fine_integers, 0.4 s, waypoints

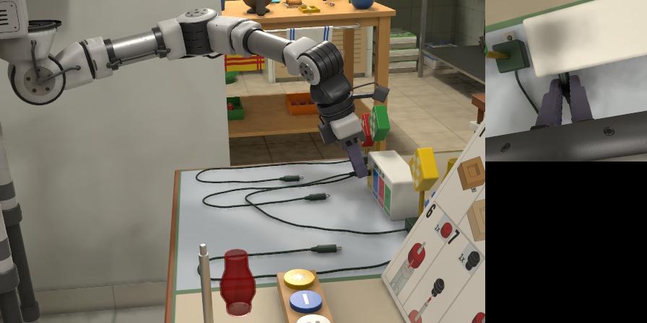R 810 -347 49, 33 -8 -94, -23 -97 1, 11. Camera 282 -1351 496, 26 90 -35, 95 -30 -5
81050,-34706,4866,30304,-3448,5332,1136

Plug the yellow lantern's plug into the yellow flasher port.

81041,-34700,4967,30301,-3445,5346,2836
